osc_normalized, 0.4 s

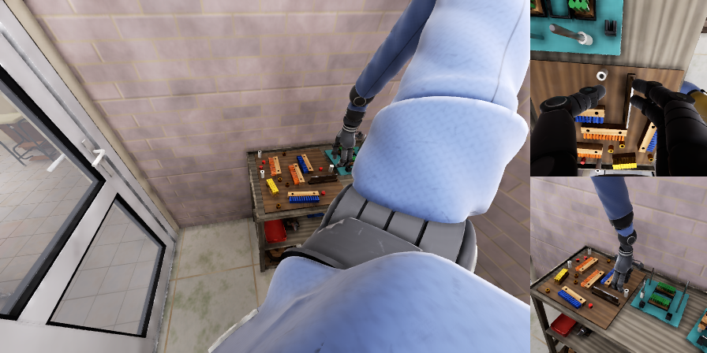R 339 -862 132, 0 -1 -100, -80 59 0, 42, tips 0 -33 176, 15 31 178, -15 32 178. Base. Head -46 44. Camera 110 -69 734, 49 -51 -70, -72 -69 0

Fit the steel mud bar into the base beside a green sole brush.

[0.076, 0.392, -0.207, 0.000, 0.000, 0.000, 0.45, 0.000, 0.000, 0.000, 0.000, 0.000, 0.000, 0.000, 0.000, 0.000, 0.000, 0.000, 0.000, 0.000, 0.000]
